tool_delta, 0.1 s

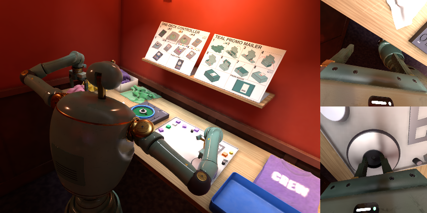R 327 788 797, 0 100 0, 70 0 71, 37. L -480 627 1255, -1 100 0, 91 1 -42, 110. Base. Camera 826, 5 49 87, 99 -11 0

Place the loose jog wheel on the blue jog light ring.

R499500497500500500513 L500500500 B500500500
